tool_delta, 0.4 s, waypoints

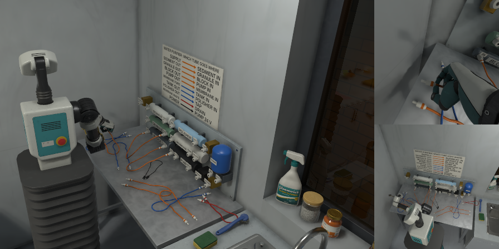R -507 1104 2094, -15 95 27, 86 -2 52, 0, tips 18 36 106, 19 53 108, 7 45 63, -10 43 56, -22 41 51. Base. Camera 1970, 2 44 90, 100 -5 0

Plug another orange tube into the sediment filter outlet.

R505489418482506502501t501507496i502492495m500499500r500500500l500500500 B500500500
